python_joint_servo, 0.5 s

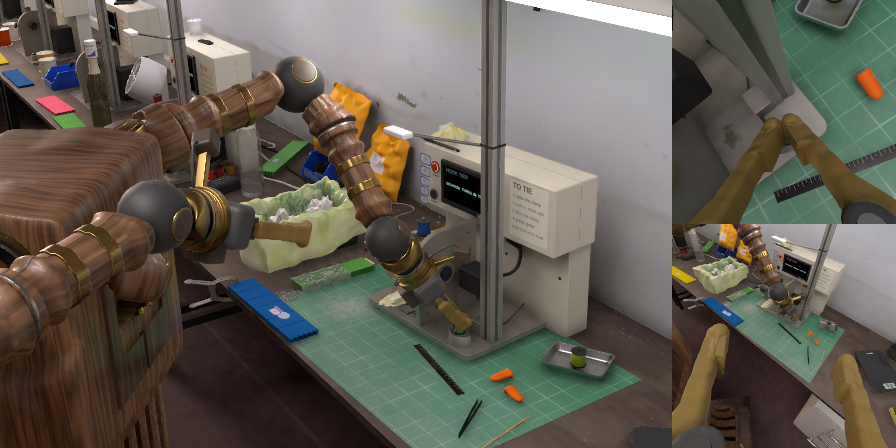R joints 131 64 75 140 122 25 1, 330 -55 433, 23 88 -41, 95 -29 -9, 100. L joints 111 49 28 103 39 40 109, 529 398 56, 54 21 -82, 35 -94 0, 0. Torso joints 323. Camera 636 -1054 881, -19 90 -40, 98 19 -6
right.servo_j([2.289, 1.120, 1.302, 2.435, 2.121, 0.442, 0.013])
right.gripper.move(0.100)
left.servo_j([1.930, 0.861, 0.481, 1.806, 0.673, 0.698, 1.904])
left.gripper.move(0.000)
torso.move(0.323)

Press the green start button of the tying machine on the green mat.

right.servo_j([2.290, 1.120, 1.301, 2.437, 2.118, 0.441, 0.015])
left.servo_j([2.210, 0.970, 0.377, 2.110, 0.718, 0.849, 1.870])
left.gripper.move(0.042)
